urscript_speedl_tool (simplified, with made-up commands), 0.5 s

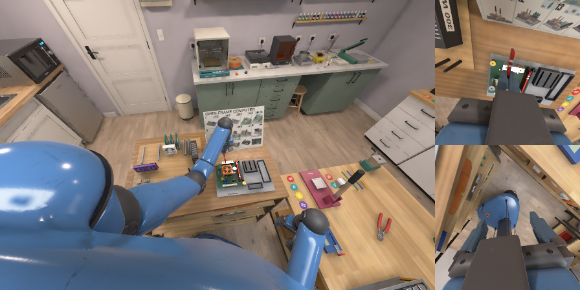R 317 748 96, 0 100 0, 82 0 -58, 94. L 38 727 522, 0 100 0, 99 0 14, 5. Base. Head 20 52. Camera 1733, 0 79 61, 100 0 0

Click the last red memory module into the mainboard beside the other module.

right: speedl(in_tool([0.000, 0.000, 0.000, 0.00, 0.00, 0.00]), a=5)
right: rq_move(0)
left: speedl(in_tool([-0.131, 0.166, 0.036, 0.00, 0.00, 0.04]), a=5)
left: rq_move(255)
set_base([0.000, 0.000, 0.000])
set_head([0.00, 0.00])
